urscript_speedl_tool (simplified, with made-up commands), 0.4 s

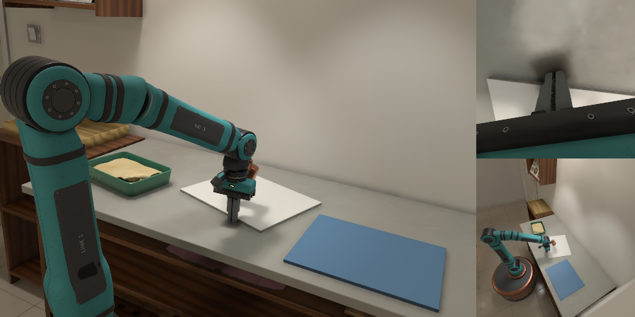R 23 583 1139, 0 100 0, -92 0 40, 3. Camera 600, 2 33 94, 100 -7 0

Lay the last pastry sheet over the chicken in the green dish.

speedl(in_tool([-0.050, -0.056, 0.000, 0.00, 0.00, 0.00]), a=5)
rq_move(240)
